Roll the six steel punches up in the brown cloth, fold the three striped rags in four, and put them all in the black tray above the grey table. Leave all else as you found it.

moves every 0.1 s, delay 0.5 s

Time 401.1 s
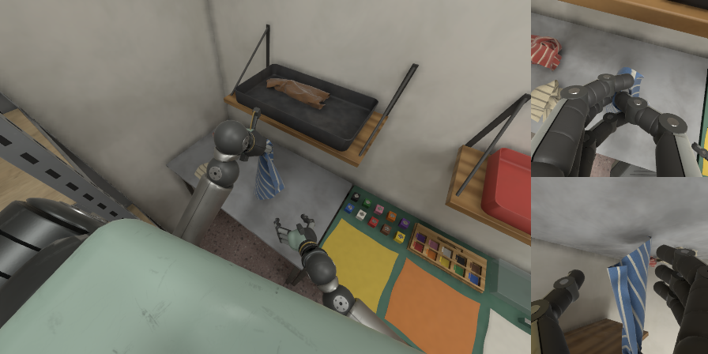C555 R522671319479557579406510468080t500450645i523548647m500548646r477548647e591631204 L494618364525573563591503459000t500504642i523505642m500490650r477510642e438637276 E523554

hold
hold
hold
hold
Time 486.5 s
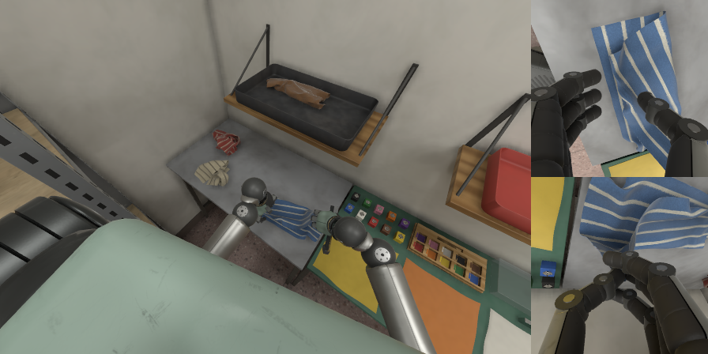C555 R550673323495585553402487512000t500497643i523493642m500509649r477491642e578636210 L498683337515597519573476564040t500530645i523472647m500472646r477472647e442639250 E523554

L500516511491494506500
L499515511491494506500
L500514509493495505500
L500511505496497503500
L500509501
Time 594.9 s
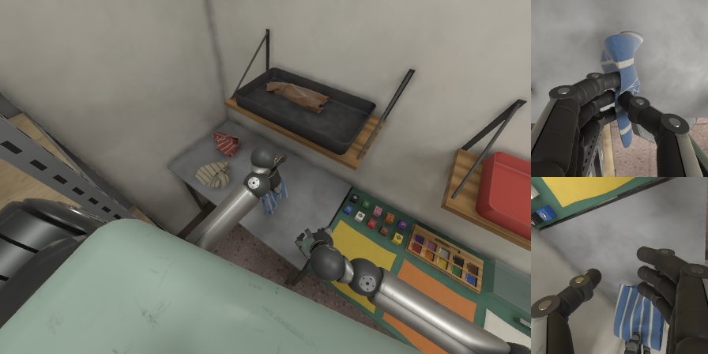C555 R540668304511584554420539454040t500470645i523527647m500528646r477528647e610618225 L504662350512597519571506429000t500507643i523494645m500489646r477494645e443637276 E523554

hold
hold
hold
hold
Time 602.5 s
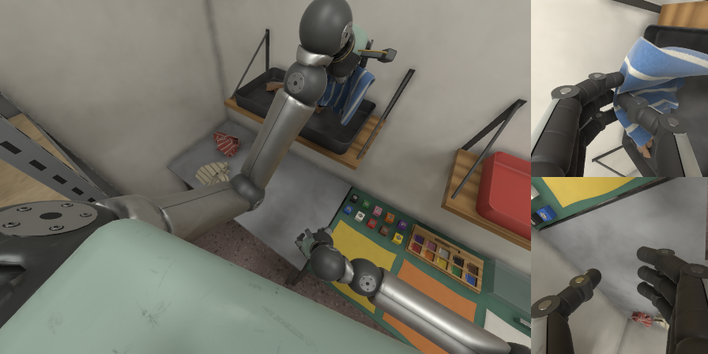C555 R540668303511584554420539454040t500470645i523527647m500528646r477528647e609618225 L552558375554551567473586456000t500506643i523496645m500488647r477497645e485607311 E523554

hold
hold
hold
hold
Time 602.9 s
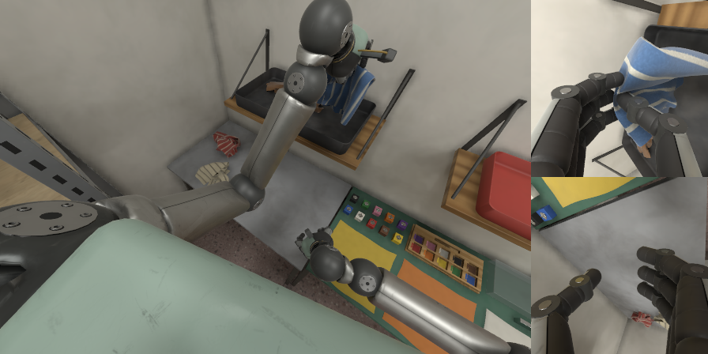C555 R540668303511584554420539454040t500470645i523527647m500528646r477528647e609618225 L552558375554551567473586456000t500506643i523496645m500488647r477497645e485607311 E523554

hold
hold
L498510498498500504500
L497521496494500508500
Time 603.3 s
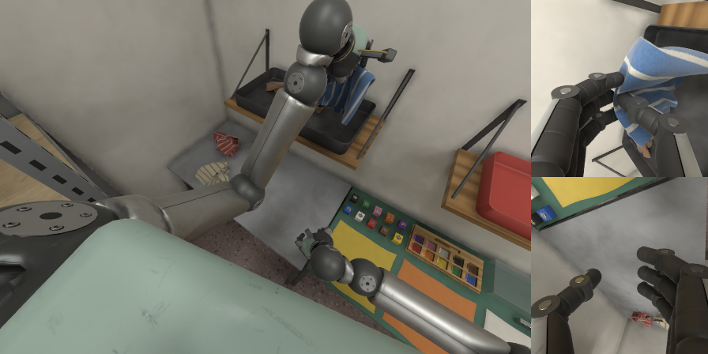C555 R540668303511584554420539454040t500470645i523527647m500528646r477528647e609618225 L552558375554551567473586456000t500506643i523496645m500488647r477497645e485607311 E523554

L497524496493500510500
L499523498493500511500
L502521503494500509500
L505517508495500506500
L508514511495500505500
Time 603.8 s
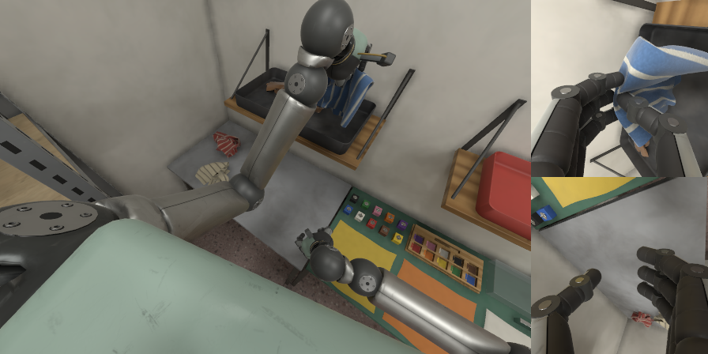C555 R540668303511584554420539454040t500470645i523527647m500528646r477528647e610618225 L552563374551557564469582452000t500506643i523496645m500488647r477497645e484607311 E523554

L510512512496499504500
L509511513497499504500
L508512512497500503500
L508513511497500502500
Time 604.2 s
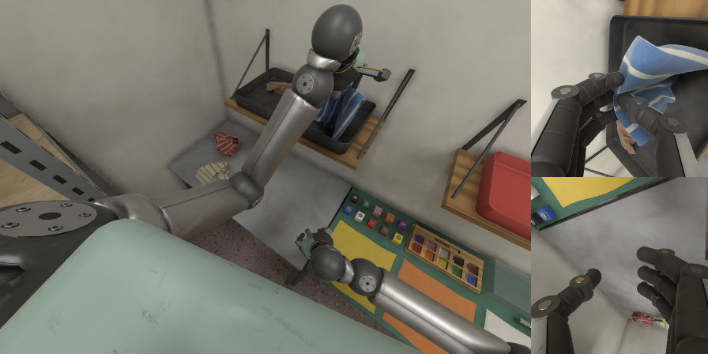C555 R540668303511584554420539454040t500470645i523527647m500528646r477528647e609618225 L553573376543569558458572445000t500506643i523496645m500488647r477497645e485606312 E523554

L507514510497500502500
L507515510498500502500
L507515510498500502500
L507515510498500502500
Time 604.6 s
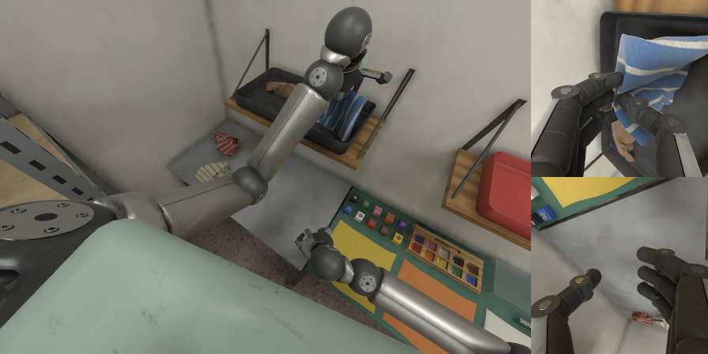C555 R540668303511584554420539454040t500470645i523527647m500528646r477528647e609618225 L557579382538575554454566441000t500506643i523496645m500488647r477497645e487602314 E523554

L506513510498500502500
L503508505
L500502501
hold
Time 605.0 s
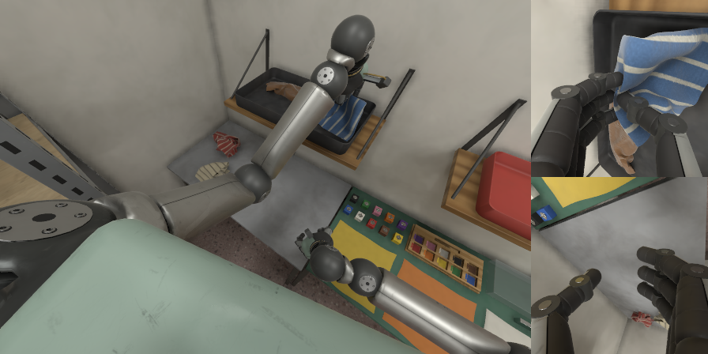C555 R540668303511584554420539454040t500470645i523527647m500528646r477528647e609618225 L561586387535579551452562438000t500506643i523496645m500488647r477497645e489601314 E523554

hold
hold
hold
L498499499
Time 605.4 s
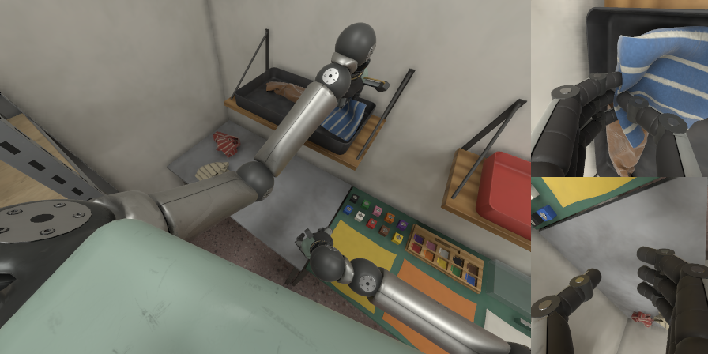C555 R540668303511584554420539454040t500470645i523527647m500528646r477528647e609618225 L563590389533580550451560437000t500506643i523496645m500488647r477497645e490599314 E523554

hold
hold
hold
hold
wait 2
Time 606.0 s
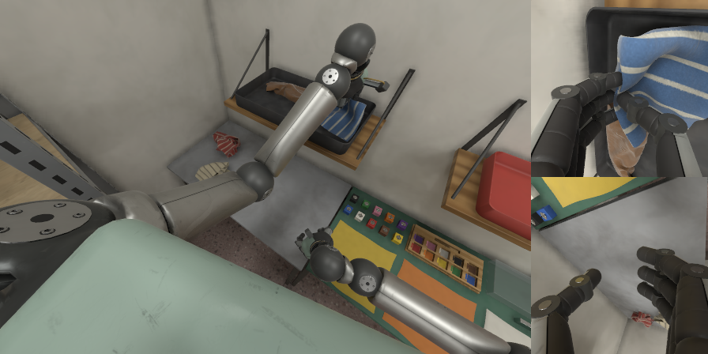C555 R540668303511584554420539454040t500470645i523527647m500528646r477528647e609618225 L563590389533580550451560437000t500506643i523496645m500488647r477497645e490600314 E523554

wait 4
L500504502499500500500
L502509504498500501500
L503511505497500501500
L503510506498500501500
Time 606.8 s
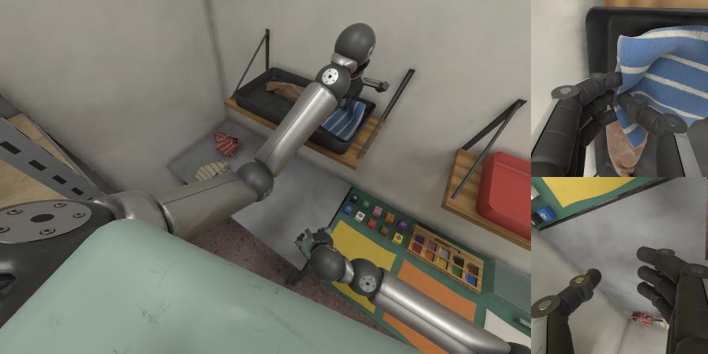C555 R540668303511584554420539454040t500470645i523527647m500528646r477528647e609618225 L563590389533580550451560437000t500506643i523496645m500488647r477497645e490600314 E523554

L503510506498500501500
L503510505497500501500
L503510505497500501500
L502510505498500501500
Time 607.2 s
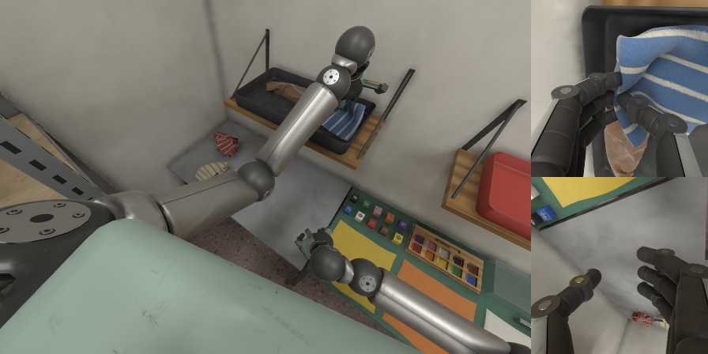C555 R540668303511584554420539454040t500470645i523527647m500528646r477528647e609618225 L564594391532582547450557435000t500506643i523496645m500488647r477497645e491599314 E523554

L500506503
L499501500
hold
hold
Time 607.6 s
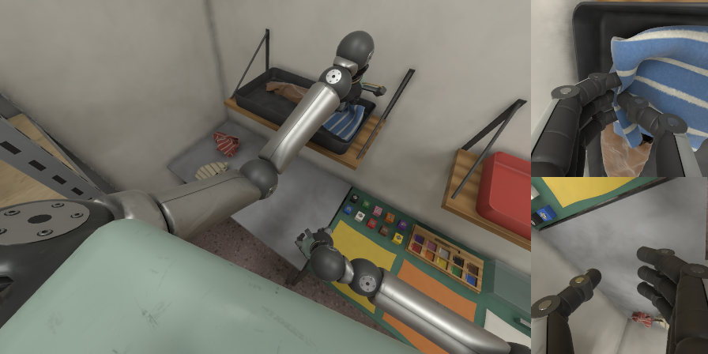C555 R540668303511584554420539454040t500470645i523527647m500528646r477528647e609618225 L566599394531584544449554433000t500506643i523496645m500488647r477497645e493596314 E523554

hold
L499498500
L499497501t500499499i500496501m500504499r500496501
L500497501t500509501i500489502m500496500r500488502
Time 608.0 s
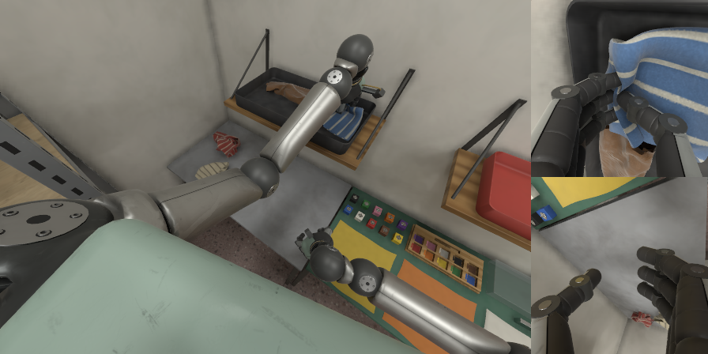C555 R540668303511584554420539454040t500470645i523527647m500528646r477528647e609618225 L567600395530585543449553432000t500506643i523496645m500488647r477497645e493596314 E523554

L500497501t500515502i500485502m500491500r500484502
L500496500t500516501i500487501m500490499r500486501
L500496500t500511501
L499497500m500497500
L499497501
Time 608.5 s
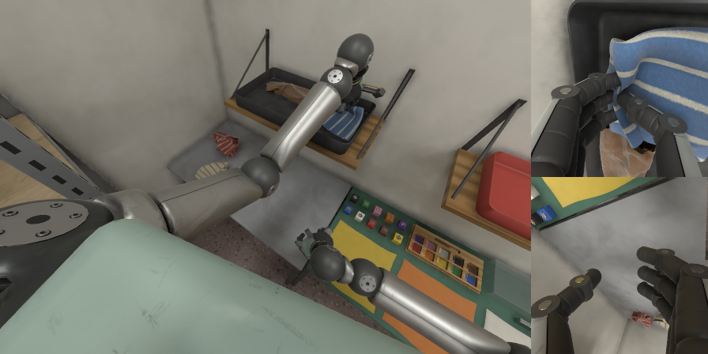C555 R540668303511584554420539454040t500470645i523527647m500528646r477528647e609618225 L567600395530585543449553432001t500507643i523494645m500488647r477495645e494595314 E523554

L500495501
L500493500
L499489499502500499500
L498485499503500498500
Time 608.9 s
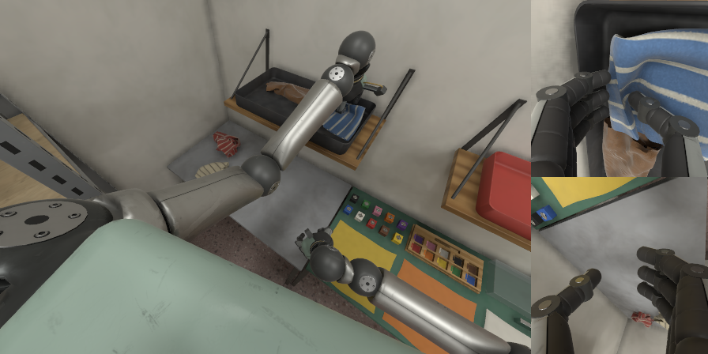C555 R540668303511584554420539454040t500470645i523527647m500528646r477528647e609618225 L567599396530585543449553432024t500521645i523480647m500479646r477480647e494594315 E523554

L497484499503500498500
L498485498
L498491498501500499500
hold
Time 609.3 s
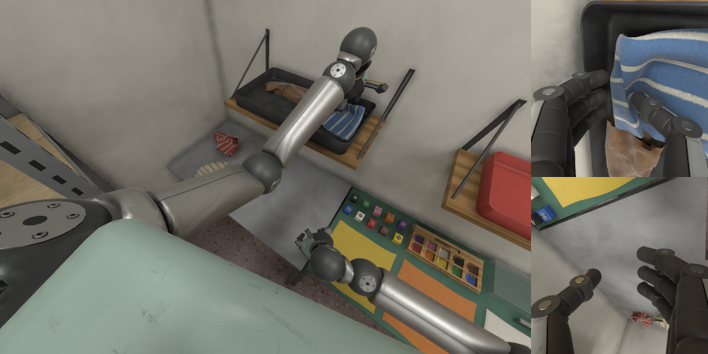C555 R540668303511584554420539454040t500470645i523527647m500528646r477528647e609618225 L568597396530585544449553432026t500523645i523479647m500479647r477479647e494593315 E523554

hold
L499499500
hold
L498500499t500501500i500498500m500499500r500499500
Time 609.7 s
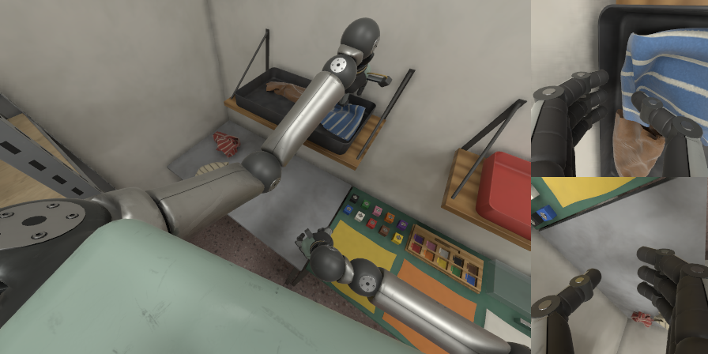C555 R540668303511584554420539454040t500470645i523527647m500528646r477528647e609618225 L568591396532582547450557434026t500523645i523479647m500479647r477479647e495592316 E523554

L498504498499500501500t500505500i500495500m500495500r500495500
L499509498497500502500
L499511498496500503500
L499511498497500502500
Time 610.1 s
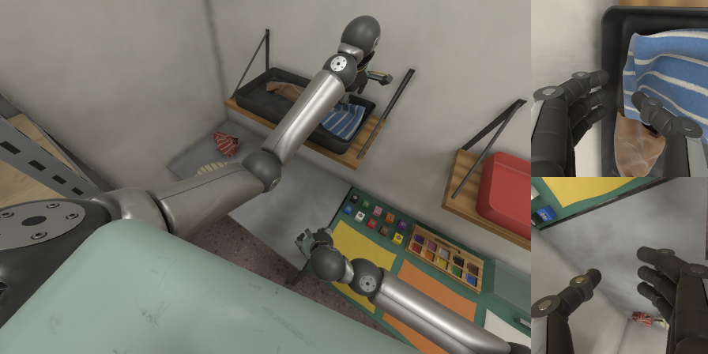C555 R540668303511584554420539454040t500470645i523527647m500528646r477528647e609618225 L568591396533582547450557435026t500523645i523479647m500479647r477479647e494592316 E523554

L499510498497500502500
L499509498
L499507499499500501500
L498506499
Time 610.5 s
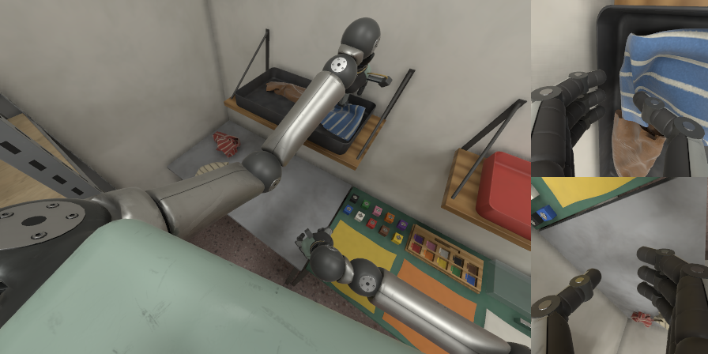C555 R540668303511584554420539454040t500470645i523527647m500528646r477528647e609618225 L568594396531584544449554433033t500526645i523475647m500475647r477475647e495592316 E523554

L498505499
L498505499
L499505499
L499505499
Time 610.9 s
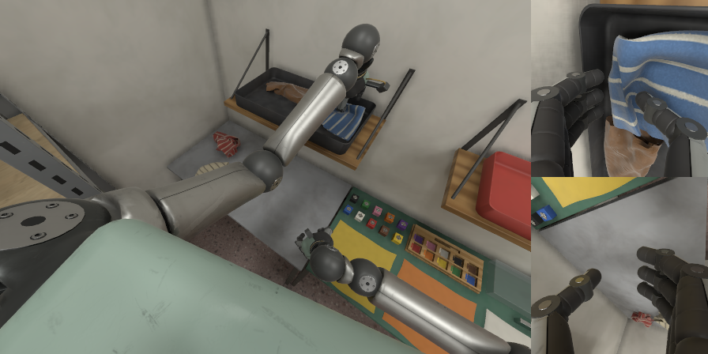C555 R540668303511584554420539454040t500470645i523527647m500528646r477528647e609618225 L568598395528587541448550431036t500527645i523474647m500474647r477474647e495592316 E523554

hold
hold
Lt500502500
L499501500
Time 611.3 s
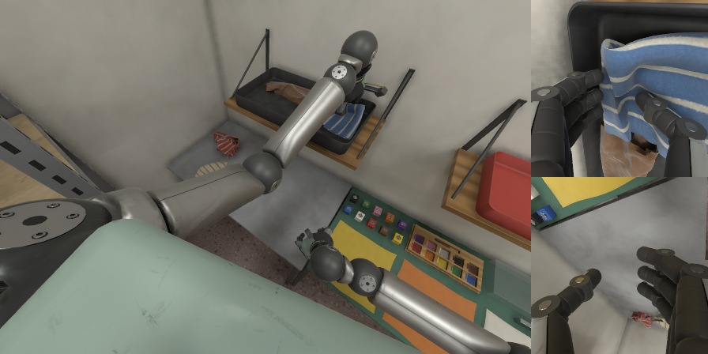C555 R540668303511584554420539454040t500470645i523527647m500528646r477528647e609618225 L568601396528587541448550431035t500527645i523474647m500474647r477474647e495593315 E523554

L498501499t500503501
L495501496
L492501492t500504501
L491501490
L491500490499500500500t500505501
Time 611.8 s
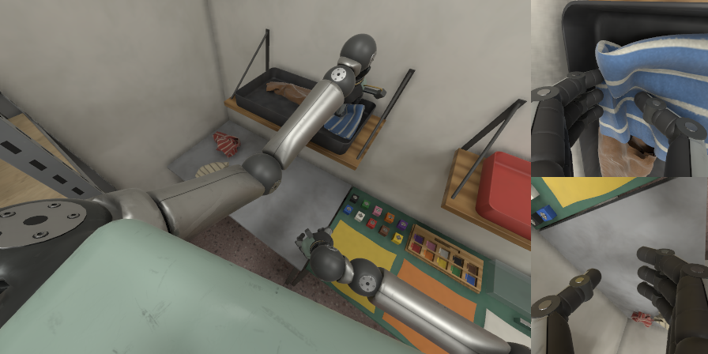C555 R540668303511584554420539455040t500470645i523527647m500528646r477528647e609618225 L568602396528587541447550431034t500526644i523474647m500474647r477474647e495593315 E523554

L490501490
L490501490t500505501
L490501490t500505501
L491501490t500506501
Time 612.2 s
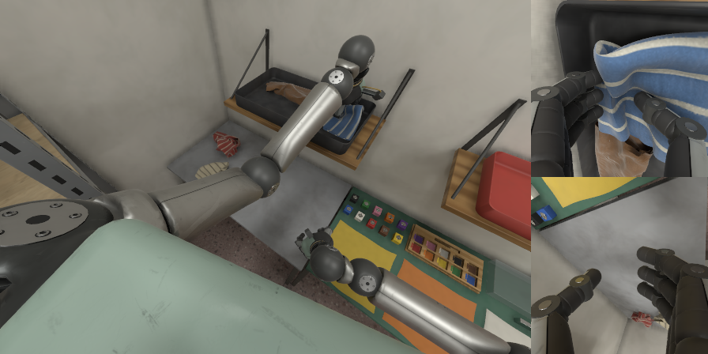C555 R540668303511584554420539454040t500470645i523527647m500528646r477528647e609618225 L566602393528587541448550431034t500526644i523474647m500474647r477474647e493597314 E523554

L491501490
L491501490499500501500
L491501490
L491501491
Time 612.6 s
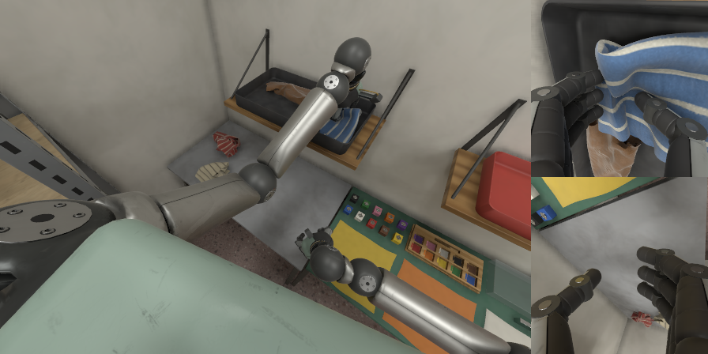C555 R540668303511584554420539454040t500470645i523527647m500528646r477528647e609618225 L562602389528587540448549431034t500526644i523474647m500474647r477474647e491600312 E523554

L493501494t500506502
hold
hold
hold
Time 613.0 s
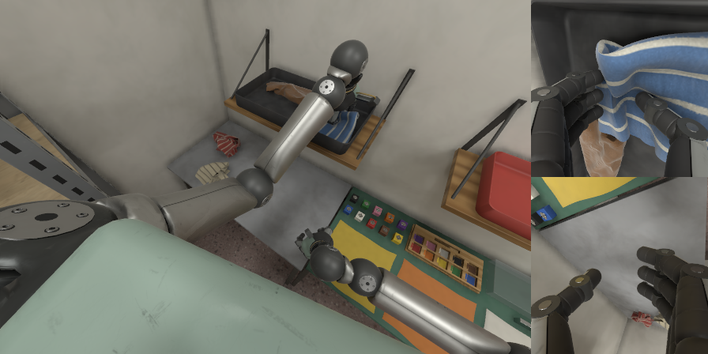C555 R540668303511584554420539454040t500470645i523527647m500528646r477528647e609618225 L559602385528587540447549430036t500527644i523474647m500474647r477474647e489603311 E523554

L498503500t500501501i500502500m500502500r500502500
L498503500499500501500t500495500i500506500m500506500r500505500
L498503500t500495500
L498503501499500500500t500495500i500506500m500506500r500505500
L498503501499500500500t500495500i500506500m500506500r500505500
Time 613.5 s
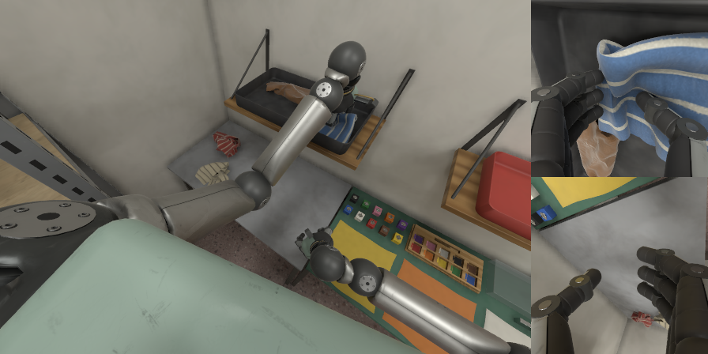C555 R540668303511584554420539455040t500470645i523527647m500528646r477528647e609618225 L558602383528587540447548430036t500528645i523474647m500474647r477474647e489605311 E523554

L498503500499500501500t500495500i500506500m500506500r500505500
Lt500496500i500506500m500506500r500505500
L499502500499499500500t500496501i500506500m500506500r500505500
L499502500499499500500t500496501i500506500m500506500r500505500
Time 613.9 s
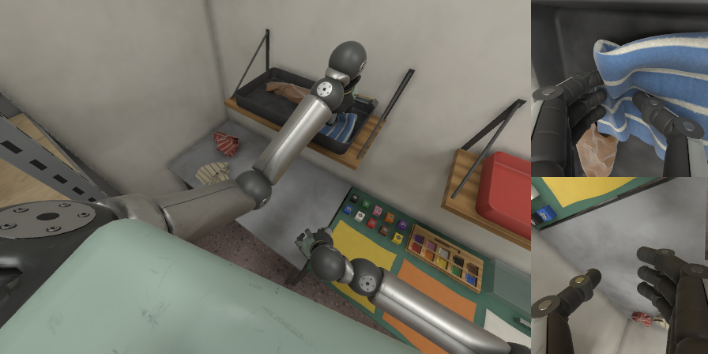C555 R540668304511584554420539455040t500470645i523527647m500528646r477528647e609618225 L558603384527588539447547430025t500522645i523480647m500480647r477479647e489604311 E523554

L498501500499500501500t500496501i500506500m500506500r500505500
L498502500t500496500i500506499m500507499r500505500
L499502501499500501500t500495500i500507499m500507499r500505500
L499502500t500495500i500507499m500507499r500505500
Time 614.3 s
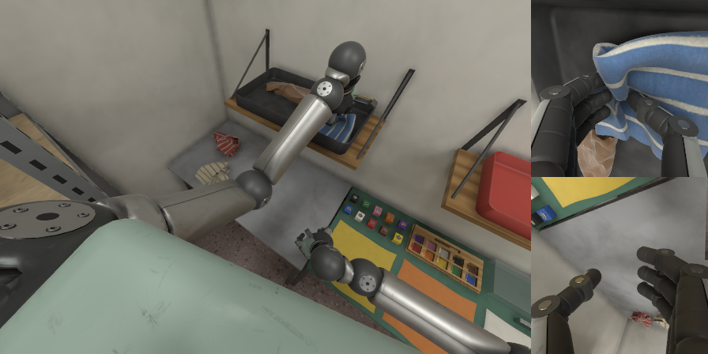C555 R540668303511584554420539454040t500470645i523527647m500528646r477528647e609618225 L558603384526589537446545429013t500516644i523486647m500486647r477484647e489604311 E523554

Lt500495500m500507499r500505500
Lt500495500i500506500m500503499r500506500
Lt500500499i500506500r500506500
Lt500500499r500506499
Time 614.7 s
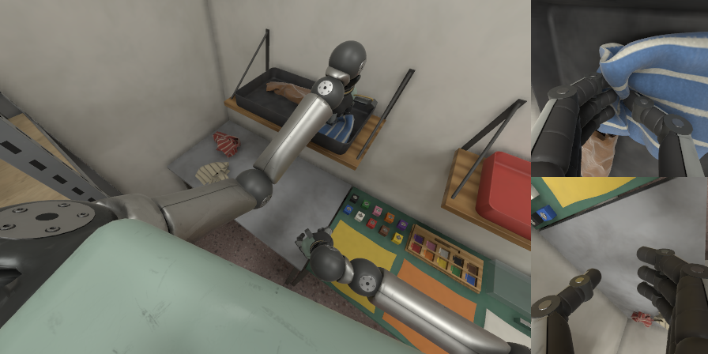C555 R540668304511584554420539454040t500470645i523527647m500528646r477528647e609618225 L558604384525590536446544428003t500512645i523492647m500491647r477490647e490603311 E523554

Lt500495498i500503498m500507498r500502499
Lt500490497i500504497m500508497r500503498
L498501499t500487495i500505496m500510496r500503497
Lm500510496r500503498
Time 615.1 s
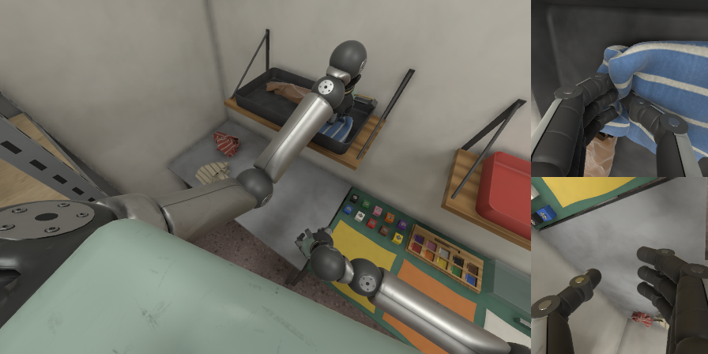C555 R540668304511584554420539455040t500470645i523527647m500528646r477528647e610618225 L558604384525590536446544428002t500510646i523496648m500490648r477495647e490603312 E523554

hold
hold
hold
L498495499501500499500
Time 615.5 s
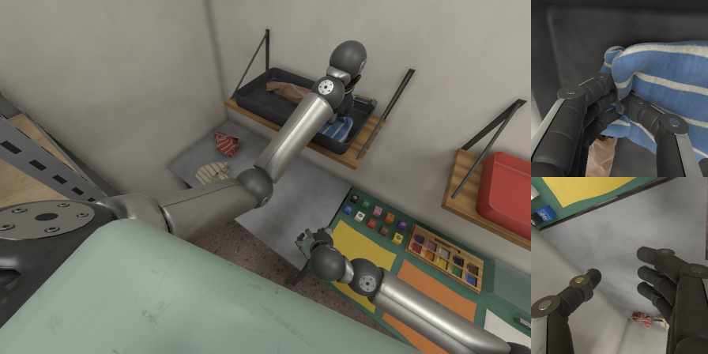C555 R540668303511584554420539455040t500470645i523527647m500528646r477528647e609618225 L558604384525590536446544428000t500509645i523498646m500491648r477498646e490603311 E523554

L498489498502500498500
L498486497503500498500i500503499
L497485496503500498500
L496484494503500497500
L494482492504500496500
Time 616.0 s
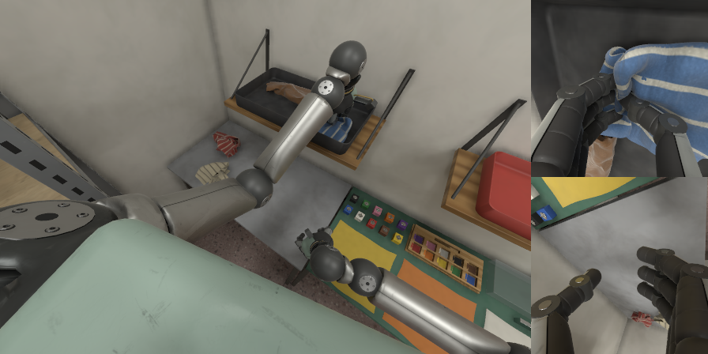C555 R540668303511584554420539454040t500470645i523527647m500528646r477528647e609618225 L558603384525590536446544428000t500508645i523499645m500490648r477499645e490603311 E523554

L492480490506500496500
L491480489506500496500
L491480488506500495500
L490480487506501495500
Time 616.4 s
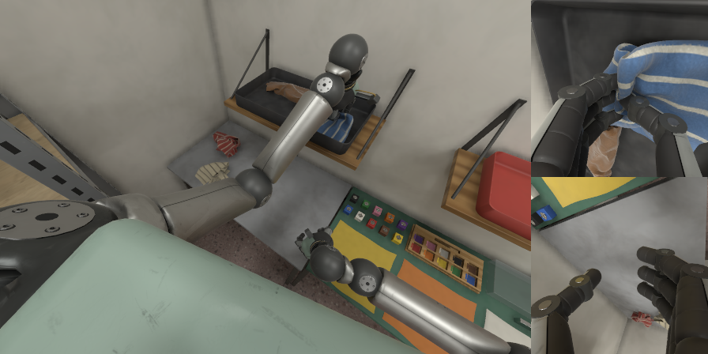C555 R540668303511584554420539454040t500470645i523527647m500528646r477528647e609618225 L557597382528587540448549430000t500508645i523500645m500490648r477499645e489604311 E523554

L490481486506501494500
L490481486506500494500
L489482485506500494500
L489483486505501494500
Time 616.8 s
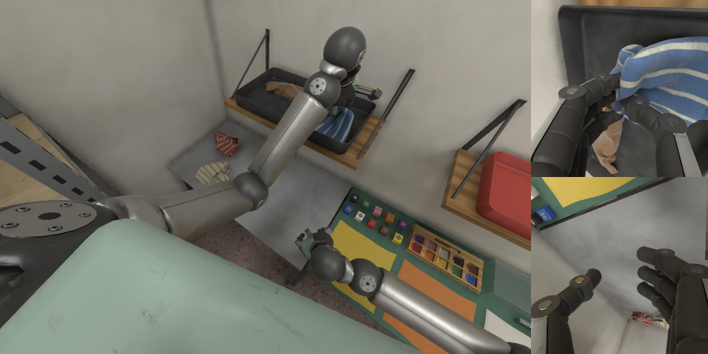C555 R540668303511584554420539454040t500470645i523527647m500528646r477528647e609618225 L554588378534581548451559435000t500508645i523500645m500490648r477499645e486607311 E523554

L493490491503500496500
L497496497501500499500
hold
hold
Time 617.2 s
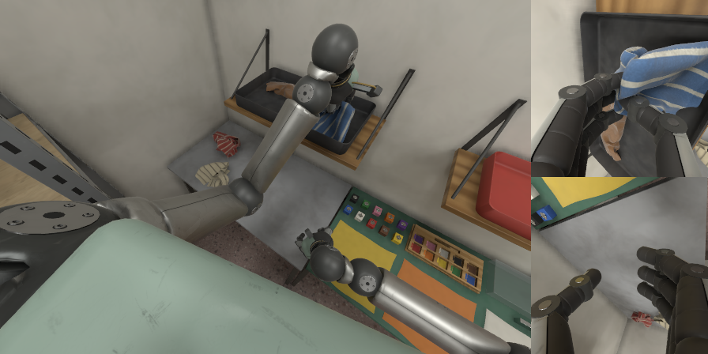C555 R540668303511584554420539454040t500470645i523527647m500528646r477528647e609618225 L550580372541573555457569442000t500508645i523500645m500490648r477499645e483611309 E523554

hold
hold
hold
L496484496505500495500
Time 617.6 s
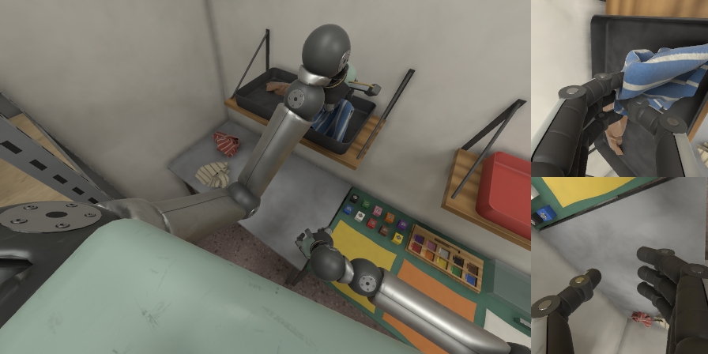C555 R540668304511584554420539455040t500470645i523527647m500528646r477528647e609618225 L548578370544570557459572444000t500508645i523500645m500490648r477499645e482612308 E523554

L494470494509500491500
L492465491511501489500
L490468489511501489500
L485475483508501492500
L481484477506501494500
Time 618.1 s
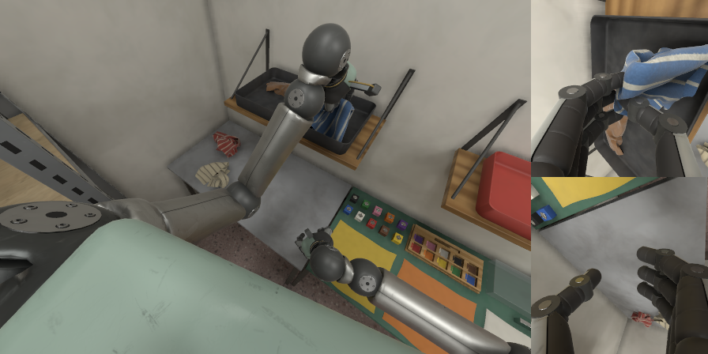C555 R540668303511584554420539454040t500470645i523527647m500528646r477528647e609618225 L548575370546567559461574446000t500508645i523500645m500490648r477499645e481612308 E523554

L478491473504500496500
L478498471502500497500
L480506474
L484514480499500501500
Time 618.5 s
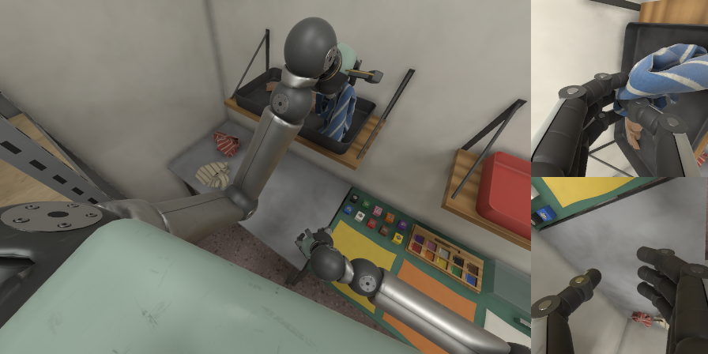C555 R540668303511584554420539454040t500470645i523527647m500528646r477528647e610618225 L544561365555550566472586458000t500508645i523500645m500490648r477499645e480614307 E523554

L492520490497500503500
L498523498496500504500
L500515500497500503500
hold
